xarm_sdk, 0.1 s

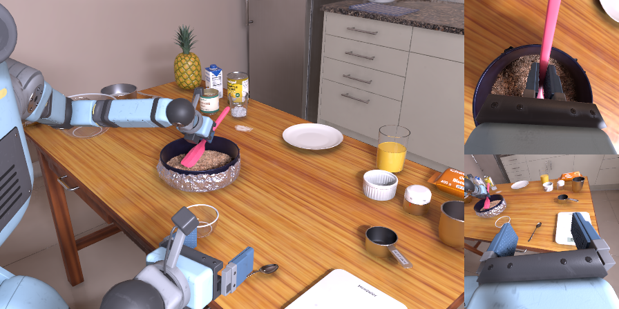R 524 -63 1008, 49 86 -12, 87 -50 2, 94. L 404 650 859, 28 66 -69, 92 -39 0, 13. Camera 607 -621 1461, -9 88 -46, 100 9 -2
right.set_servo_cartesian([524.1, -62.5, 1007.6, 172.2, -83.3, 68.0])
right.set_gripper_position(850)
left.set_servo_cartesian([404.0, 649.7, 858.5, -179.7, -46.1, 66.8])
left.set_gripper_position(114)

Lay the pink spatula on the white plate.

right.set_servo_cartesian([524.0, -62.7, 1007.7, 172.3, -83.3, 67.9])
left.set_servo_cartesian([430.4, 664.0, 896.1, -179.7, -44.0, 65.3])
left.set_gripper_position(0)
